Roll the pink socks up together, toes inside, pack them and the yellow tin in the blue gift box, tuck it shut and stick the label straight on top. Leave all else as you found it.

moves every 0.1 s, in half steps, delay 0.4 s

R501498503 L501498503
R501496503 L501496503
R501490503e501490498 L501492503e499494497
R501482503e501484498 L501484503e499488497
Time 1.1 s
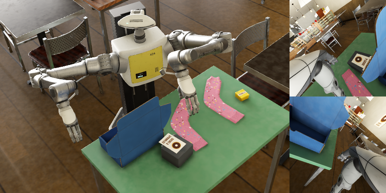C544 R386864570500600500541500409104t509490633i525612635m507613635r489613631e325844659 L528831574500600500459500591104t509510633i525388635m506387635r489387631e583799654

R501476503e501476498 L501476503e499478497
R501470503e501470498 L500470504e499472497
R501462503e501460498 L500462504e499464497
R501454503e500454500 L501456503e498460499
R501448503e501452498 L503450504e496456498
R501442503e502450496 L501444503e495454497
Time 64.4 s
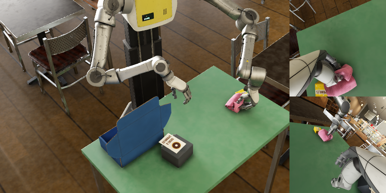C544 R525857614500600500590500456051t513517634i525585635m507585635r489585632e415822627 L605877617440571538440429537012t517461633i525434635m506431634r489434631e621792693

R514500502t498489499i500511500m500511500r500511500 L500484500t500499500i500499500m500498500r500498500
R545500508499502497500t498489499i500510500m500511500r500510500 L510468494t499504500i500495500m500495500r500495500
R568500510497504496500t499492499i500504501m500509500r500509500 L522452491496502498500t500503500i500496500m500497500r500497500e510470494
R578502512497504496500i500504499 L528442493491508496500t499506500i500494500m500495500r500495500e520462505
R577500514497504496500 L532432502482516491500t499507500i500493500m500493500r500493500
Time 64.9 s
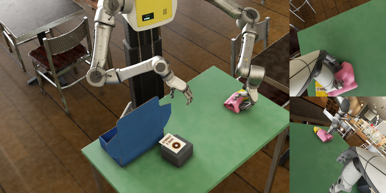C544 R525857614500600500590500456086t510500634i525603636m507602636r489603632e416822627 L604875618440571538440429537031t515474634i525426636m506426636r489425632e622791694

R575500513497504496500 L531426514471524486500t498510500i500490500m500490500r500490500
R574498513497504496500 L529434532466528484500t498511500i500490500m500489500r500489500
R574500513498504495500 L524456547461532484500t498511500i500489500m500489500r500489500
R574502513 L522478557461532484500t498511500i500489500m500489500r500489500
R576502512497504496500 L522492566461532484500
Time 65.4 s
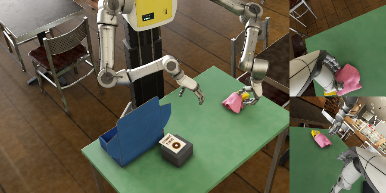C544 R543858617502600499588498453104t509490633i525608636m507613636r489614632e435826628 L611862616446577535440436548047t513481634i525417636m507417636r489417632e630782701

R575500511497504496500e573492510 L520498569461532484500
R575500511498504495500e570490511 L521500572461534484500
R575500511498504495500 L521500572462534482500
R575502511498504495500 L521502572462532482500
R575500511497504496500 L517500559470526488500
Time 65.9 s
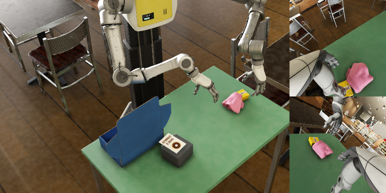C544 R565859619504600497586495450104t509490633i525608636m507613636r489614632e454827631 L620855630470594516453470583079t511496634i525401636m507402636r489401632e638777729

R575500511495504496500 L506502534485514495500
R573500510e570480520
R574502508498504495500e568466506
R557500507e555464495
R529498505e529478496
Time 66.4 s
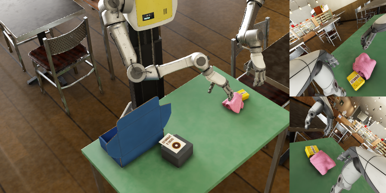C544 R583859622506600496585493447104t509490633i525608636m507613636r489614632e472824636 L625855643484599496472499596079t511497634i525401636m507401636r489401632e639773752

Re507492499
R497496501499500497500 L496496503
R496498500
hold
hold
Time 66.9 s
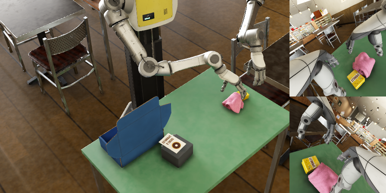C544 R597860623508600495583490446104t509490633i525608636m507613636r489614632e483818636 L625855643483598496472499596079t511497634i525401636m507401636r489401632e639774752

hold
L495496502
hold
hold
hold
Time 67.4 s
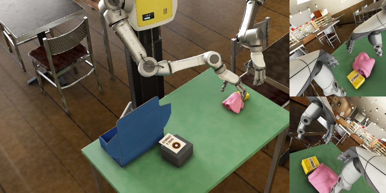C544 R597860623509599494583490446104t509490633i525608636m507613636r489614632e482818636 L625855644483598496472499596079t511497634i525401636m507401636r489401632e639774752

R505530504505512504500e524488505
R512564508508524511500e544476510
R514576507507528512500e555470515
R511566505506524510500e550472515
R504548502505514504500e532480511
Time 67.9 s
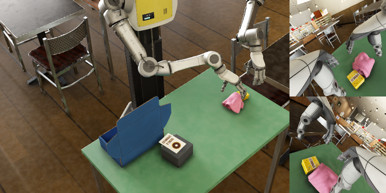C544 R597860623509599494583490445104t509490633i525608636m507613636r489614632e484818637 L625855644483598496472499596079t511497634i525401636m507401636r489401632e639774752

R499532502e517488506
R496524500e512492503
R496522503e511494505
R497514501500500500500e509496504 L499498502
hold
